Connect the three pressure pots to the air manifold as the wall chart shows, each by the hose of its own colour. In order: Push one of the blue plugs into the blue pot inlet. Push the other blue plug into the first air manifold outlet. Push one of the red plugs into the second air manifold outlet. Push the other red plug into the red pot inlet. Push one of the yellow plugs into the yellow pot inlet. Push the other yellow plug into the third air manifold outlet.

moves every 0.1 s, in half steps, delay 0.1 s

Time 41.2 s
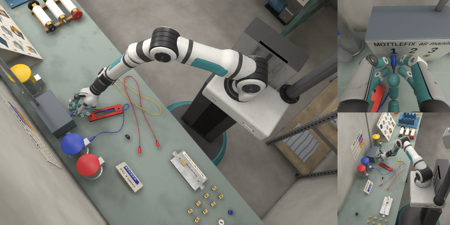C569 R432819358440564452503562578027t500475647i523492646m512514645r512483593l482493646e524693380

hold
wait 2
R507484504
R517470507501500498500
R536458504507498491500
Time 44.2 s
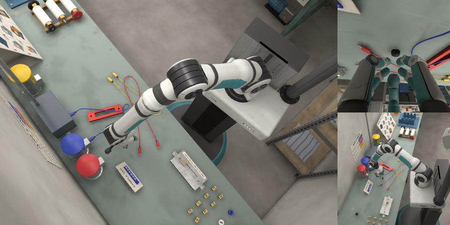C569 R497812329522594525506474596027t500475647i523492646m511515646r512483593l483494646e537669336

hold
hold
R500498500
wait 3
Rt500509499i493503500m506508499l491497499
hold
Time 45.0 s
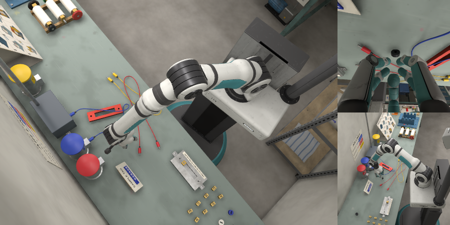C569 R496812329522595524506474596027t500475647i523492646m511515646r512483593l483494646e537669336

Rt500507500i493502500m506509500l490497500
Rm505507501l491497501
hold
hold
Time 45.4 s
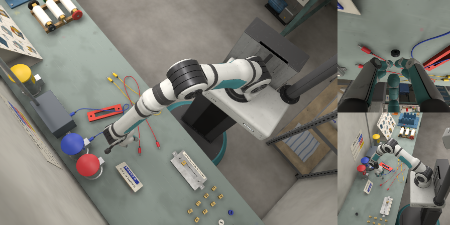C569 R496812329522595524506474596029t500484647i516495647m517524646r512483593l473491646e537669336

hold
hold
hold
R498512501
R496526501499500502500
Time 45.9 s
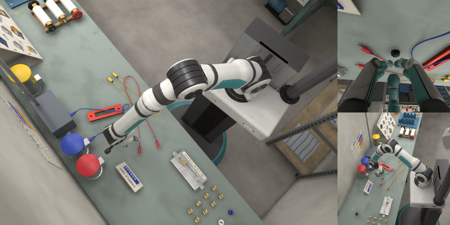C569 R496812329522595524506474596031t500484647i515495646m519526646r512483593l469490646e537669336

R494538498
R494544498498498501500
R494540500
R498532501499500502500
